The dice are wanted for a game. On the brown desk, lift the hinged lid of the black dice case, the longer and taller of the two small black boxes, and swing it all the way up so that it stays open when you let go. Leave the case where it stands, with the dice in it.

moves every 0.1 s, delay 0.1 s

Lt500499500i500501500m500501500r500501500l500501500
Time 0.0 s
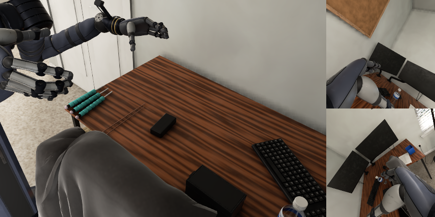C541 R453565357579528554548526416096t515488623i521606624m504606625r487607622l472604602e367578289 L489613465542522412413537468096t515512623i521394624m504394625r487393622l472396602e376646497

L502504496502500500500t500491501i500509501m500509500r500509500l500507504
L506511489505500500500t500489501i500513501m500512500r500512500l500508504
L510518481509499500500t500485501i500514501m500512500r500512500
L514525475513499499500t500487500i500512500m500512500r500512500l501507503
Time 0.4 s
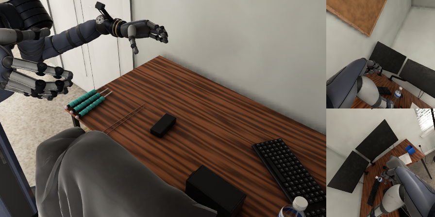C541 R453565357579528554548526416096t515488623i521606624m504606625r487607622l472604602e367578289 L491617462542526413413539470084t515503624i521405625m504403625r487403622l472402606e377646498

L516531470516499499500t500488500i500511500m500512500r500512500l501508503
L518536466517499498500t500495500i500502500m500502500r500507500l500508503
L518538465518499497500t501482499i500508500m500505500r500505500l500508501
L518538465519499497500t500496500i500502500m500501500
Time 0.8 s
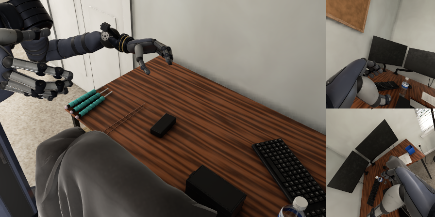C541 R453565357579528554548526416096t515488623i521606624m504606625r487607622l472604602e367578289 L498631449544544421414547479061t515491624i521415626m504413625r488415622l472411609e382647500

L517539465518499496500t501486498i500509499m500506499r500502500
L517540465518500495500t499507500i500499500m500503500
L516541465518501494500i500498500m500502500
L516541465518501493500
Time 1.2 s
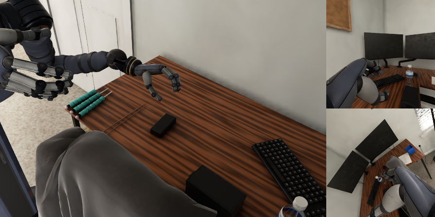C541 R453565357579528554548526416096t515488623i521606624m504606625r487607622l472604602e367578289 L505648435548559435418557492048t515482624i521421625m504418625r488417622l473415609e390656491

L515542466517501492500
L515542466516502492500
L514543467516503491500
L514543467515504490500
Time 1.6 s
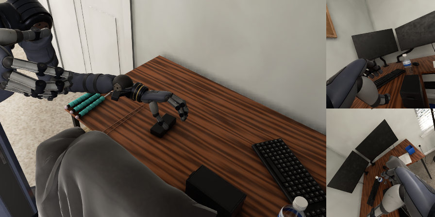C541 R453565356579528554548526416096t515488623i521606624m504606625r487607622l472604602e367578289 L512666420554567449426567509056t515489624i521418625m504418625r488417622l473415609e396663480

L513541469513504490500
L512536473512504491500
L509530478510504492500
L507523483507503494500
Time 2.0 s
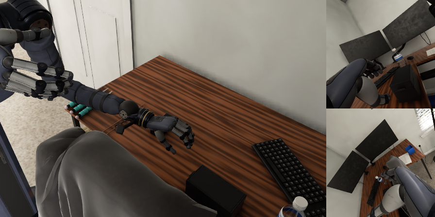C541 R453565357579528554548526416096t515488623i521606624m504606625r487607622l472604602e367578289 L518683408561567459437573527056t515489624i521418625m504418625r488417622l473415609e403666474

L505518488505502495500
L504512491503502496500
L502507495502501498500
hold
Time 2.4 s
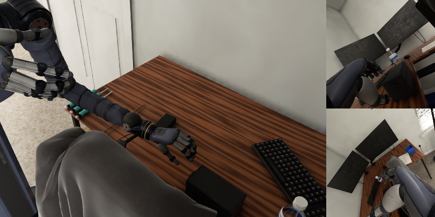C541 R453565357579528554548526416096t515488623i521606624m504606625r487607622l472604602e367578289 L520690403565565461444576534056t515489624i521418625m504418625r488417622l473415609e409667472

hold
hold
L501501499
L508506495
L516511490
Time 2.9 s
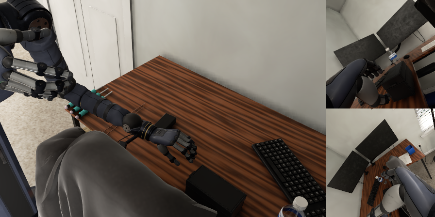C541 R453565357579528554548526416096t515488623i521606624m504606625r487607622l472604602e367578289 L520690403565566462444575534056t515489624i521418625m504418625r488417622l473415609e409667472

L521512485
L521510484499500501500
L518505486
L512501489
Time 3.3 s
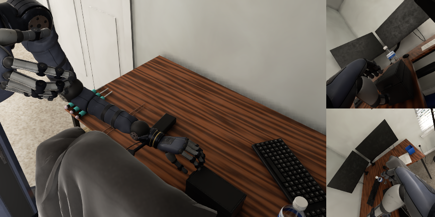C541 R453565357579528554548526416096t515488623i521606624m504606625r487607622l472604602e367578289 L526695398565566461444575534056t515489624i521418625m504418625r488417622l473415609e418668466

L506496494
L502493498
L501487500
L501481500500500499500
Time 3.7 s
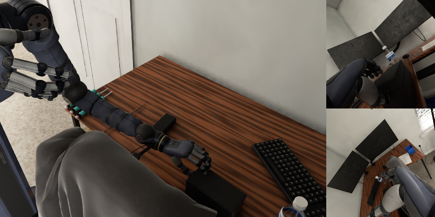C541 R453565357579528554548526416096t515488623i521606624m504606625r487607622l472604602e367578289 L531694394564566461443575533057t515489624i521418625m504418625r488417622l473415609e421668463

L501474499
L502469497t501498500
L506464494499501499500
L508462492
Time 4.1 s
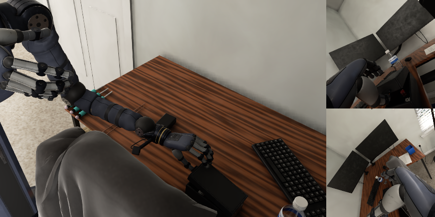C541 R453565357579528554548526416096t515488623i521606624m504606625r487607622l472604602e367578289 L532684393565565461444576533057t515490624i521418625m504418625r488417622l473415609e420668462

L512461490499501499500
L515462486
L518465483500500499500e519498477
L520467481499500499500e521497475
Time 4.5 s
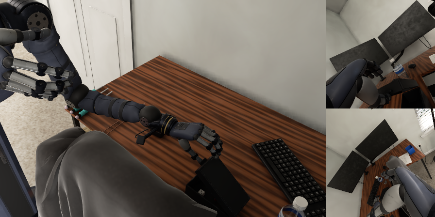C541 R453565357579528554548526416096t515488623i521606624m504606625r487607622l472604602e367578289 L537668389565564459445577533057t516489624i521418625m504418625r488417622l473415609e425668458

L522470480499501498500t500498501e525494476
L524473478e527491477
L527477476t499497500e529488476
L528481475499500499500e529486476
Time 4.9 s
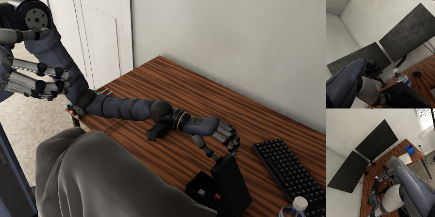C541 R453565356579528554548526416096t515488623i521606624m504606625r487607622l472604602e367578289 L546655380566562458447578533056t515489625i521418625m504418625r488417622l473415609e436665447

L529486475e528485477
L528489474499501499500e528483478
L527493475
L525497478500500499500t501500500
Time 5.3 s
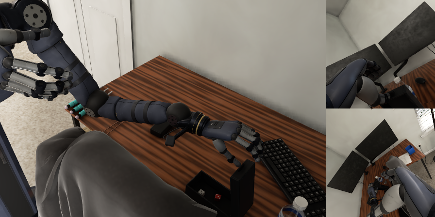C541 R453565356579528554548526416096t515488623i521606624m504606625r487607622l472604602e367578289 L558649369566561457448579532054t515487624i521418625m504418625r488417622l473415609e448659437

L521500482500500499500
L516501485t500501500
L512501490499500499500
L507501493
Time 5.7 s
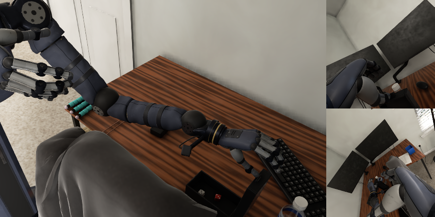C541 R453565356579528554548526416096t515488623i521606624m504606625r487607622l472604602e367578289 L567648360567561457449580533055t515488624i521418625m504418625r488417622l473415609e457651431

L503501497t500501500
hold
hold
L491498505t500504500i500496500m500496500r500496500l500496500
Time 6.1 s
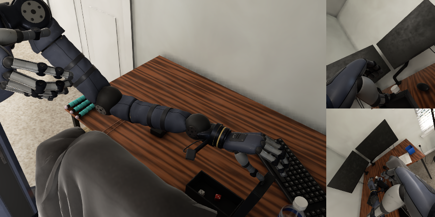C541 R453565357579528554548526416096t515488623i521606624m504606625r487607622l472604602e367578289 L569649358567560456449580532056t515488624i521418625m504418625r488417622l473415609e458649430

L482496511t500513500i500487500m500487500r500488500l500490498
L472493517t501519500i500480500m500480500r500480500l500485495
L466490522t500520498i500483499m500480500r500484500l500486494
L462489524l500490495
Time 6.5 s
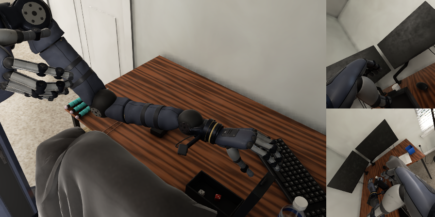C541 R453565356579528554548527416096t515488623i521606624m504606625r487607622l472604602e367578289 L563647363567560456449580532079t515500625i521405626m504406626r487406622l472406607e452655432

L463487523i500496499r500494500
L466487521
L471488519e483510522
L477491514
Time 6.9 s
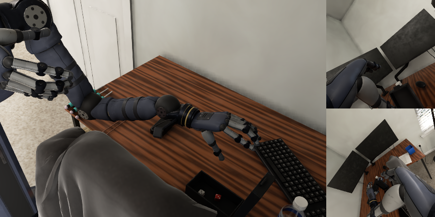C541 R453565357579528554548526416096t515488623i521606624m504606625r487607622l472604602e367578289 L549642371567560456449580532096t515512623i521398626m504394625r487395622l472396602e440663438

L484493510
L492496505
L497499501
hold
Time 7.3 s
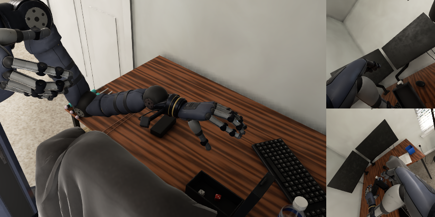C541 R453565357579528554548526416096t515488623i521606624m504606625r487607622l472604602e367578289 L540639378567560456449580532096t515512623i521396625m504394625r487393622l472396602e436665444

hold
hold
hold
hold
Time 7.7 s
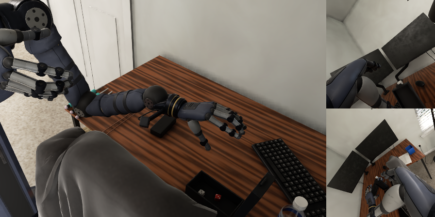C541 R453565356579528554548526416096t515488623i521606624m504606625r487607622l472604602e367578289 L540639377567560456449580532096t515512623i521396625m504394625r487393622l472396602e436665444

hold
hold
hold
hold
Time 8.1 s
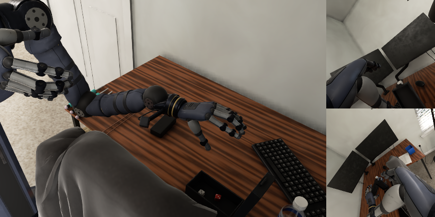C541 R453565357579528554548526416096t515488623i521606624m504606625r487607622l472604602e367578289 L540639377567560456449580532096t515512623i521396625m504394625r487393622l472396602e436665444

hold
hold
hold
hold
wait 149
done
